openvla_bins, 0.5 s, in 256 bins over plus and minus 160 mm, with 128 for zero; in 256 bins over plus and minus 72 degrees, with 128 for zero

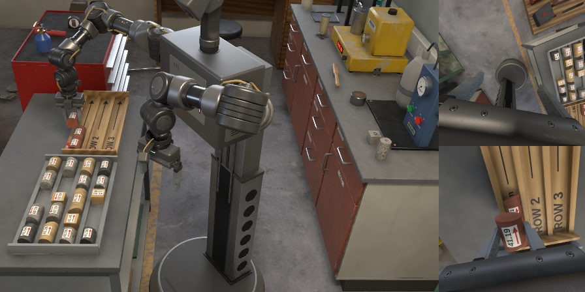R -633 -119 2043, -5 79 61, 100 2 6, 47. L -167 88 1329, -5 79 61, -83 -37 41, 110. Base. Camera 2128, 5 -79 -61

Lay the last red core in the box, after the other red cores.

132 110 186 128 128 128 68 128 128 128 128 128 128 255 128 128 128
